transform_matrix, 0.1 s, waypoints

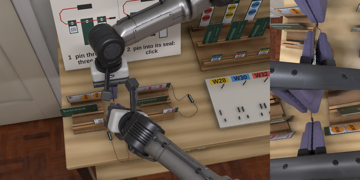R 340 -35 87, 0 27 -96, 100 0 0, 1. L 341 22 81, 31 -69 -65, -88 4 -47, 8. Base. Camera 360 378 884, -9 -45 -89, -98 17 2
right matrix: -0.001 1.000 -0.001 0.340 0.962 0.001 0.273 -0.035 0.273 -0.001 -0.962 0.087; gripper: 0.001
left matrix: -0.354 -0.882 0.312 0.341 -0.718 0.042 -0.694 0.022 0.599 -0.470 -0.648 0.081; gripper: 0.008
base: 0.000 0.000 0.000

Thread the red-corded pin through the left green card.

right matrix: 0.003 1.000 -0.011 0.340 0.963 0.000 0.268 -0.035 0.268 -0.011 -0.963 0.087; gripper: 0.000
left matrix: -0.354 -0.882 0.312 0.342 -0.718 0.042 -0.695 0.015 0.599 -0.470 -0.648 0.078; gripper: 0.009
